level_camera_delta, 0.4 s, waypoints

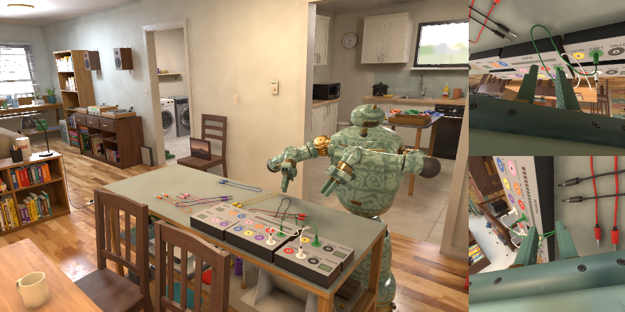R 229 605 1468, -30 65 -70, 30 76 58, 27. L 387 564 1311, -61 77 -16, 24 -1 -97, 27. Base. Camera 758, -1 28 96, 100 3 0

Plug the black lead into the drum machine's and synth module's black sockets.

R500522498512466536500 L500500500 B500500500
